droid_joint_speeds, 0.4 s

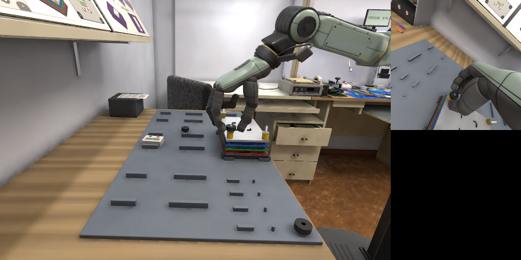R joints -23 1 100 -11 -66 17, 559 184 98, 0 -1 -100, 99 12 0, 27, tips 20 33 149, 31 79 150, 8 79 150, -14 48 80. Torso joints 788. Base. Camera 570 716 281, 14 -92 -36, -99 -16 3

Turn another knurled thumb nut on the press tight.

[0.32, 0.07, -0.07, 0.90, -0.04, -1.48, 0.76, 0.000, 0.000, 0.000, 0.000, 0.000, 0.000, 0.000, 0.000, 0.000, 0.000, 0.000, 0.000, 0.000, 0.000, 0.000, 0.000]
